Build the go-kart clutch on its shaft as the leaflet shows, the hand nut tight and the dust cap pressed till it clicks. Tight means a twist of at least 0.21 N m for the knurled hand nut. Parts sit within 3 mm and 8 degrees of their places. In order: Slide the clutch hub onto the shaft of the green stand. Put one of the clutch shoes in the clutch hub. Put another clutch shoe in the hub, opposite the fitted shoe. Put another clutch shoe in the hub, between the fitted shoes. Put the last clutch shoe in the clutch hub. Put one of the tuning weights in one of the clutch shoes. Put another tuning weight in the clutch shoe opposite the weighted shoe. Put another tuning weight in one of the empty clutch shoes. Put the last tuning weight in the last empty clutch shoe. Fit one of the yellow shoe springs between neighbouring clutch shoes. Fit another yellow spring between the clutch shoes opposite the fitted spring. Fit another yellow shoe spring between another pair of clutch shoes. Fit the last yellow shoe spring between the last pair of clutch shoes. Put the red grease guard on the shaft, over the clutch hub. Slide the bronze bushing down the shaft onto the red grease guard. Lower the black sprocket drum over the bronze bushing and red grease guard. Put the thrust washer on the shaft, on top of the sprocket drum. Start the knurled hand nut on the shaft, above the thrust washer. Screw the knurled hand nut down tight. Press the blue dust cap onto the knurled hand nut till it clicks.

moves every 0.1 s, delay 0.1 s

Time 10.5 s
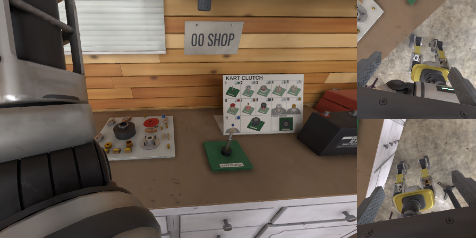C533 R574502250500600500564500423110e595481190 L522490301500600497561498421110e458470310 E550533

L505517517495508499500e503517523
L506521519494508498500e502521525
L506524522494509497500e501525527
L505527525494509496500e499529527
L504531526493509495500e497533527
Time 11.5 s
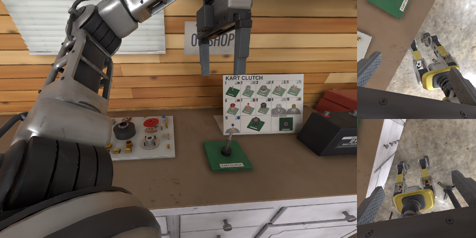C533 R574502250500600500564500423110e595481190 L524521327511596474532472409110e454504336 E550533

L486544529498502494500e476540507
L481543529500501495500e474536502
L476542528501500496500e473533498
L472541526502499497500e471530494
L468539525504499499500e470523490
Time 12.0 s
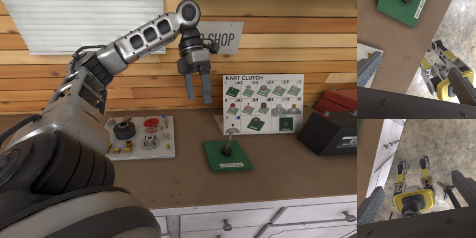C533 R574502250500600500564500423110e595481190 L514545343519594472526468409110e439524336 E550533

L465536523506499501500e469517487
L462531521507498502500e470512485
L460527519507498504500
L460523517507499505500
L462518514507500506500
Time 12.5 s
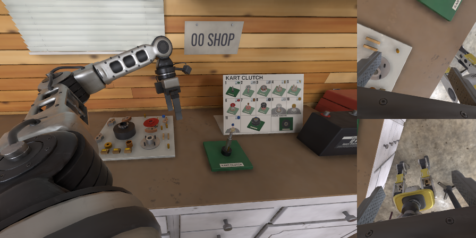C533 R574502250500600500564500423110e595481190 L494563355517597483530479407110e424530328 E550533

Re500499500 L464513512507500506500e481496484
L466510510507500507500e483492484
L468508509507501507500e485491485
L474504507505501506500e489494489
L480502506504501505500e493494492
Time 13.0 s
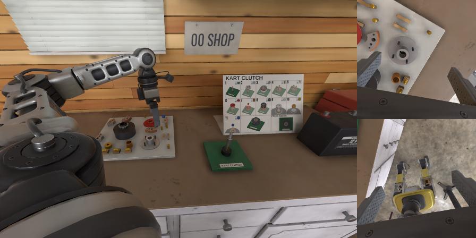C533 R574502250500600500564500423110e595481190 L475569361505600496530495405110e415527320 E550533

L485501504503501504500
L490501502502500503500
hold
hold
L500500500
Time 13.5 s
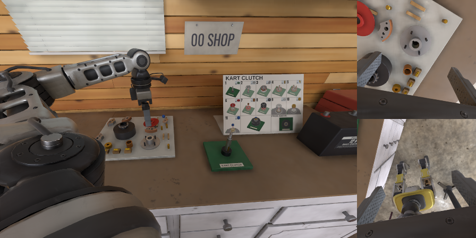C533 R574502250500600500564500423110e595481190 L470569362500600500530500405110e414526318 E550533

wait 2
L500505500500500500460
L500512500500501500460
L499521500500501500460
L499528501500500500477
L499531501
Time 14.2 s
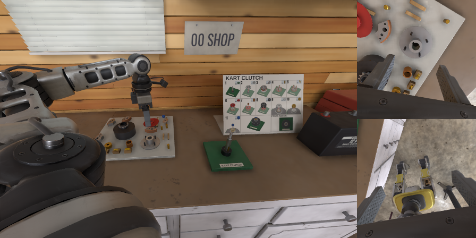C533 R574502250500600500564500423110e595481190 L469576362500600500529500404048e413525318 E550533

L499530501
L499523500
L500515500
L500507500
hold
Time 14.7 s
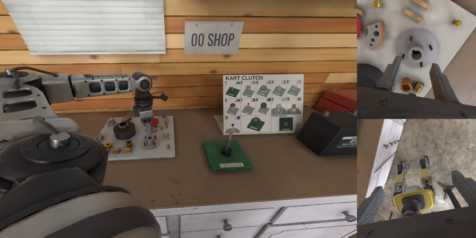C533 R574502250500600500564500423110e595481190 L469589362500600500529500404046e413525318 E550533

hold
hold
L500507500
L501514500
L501518500
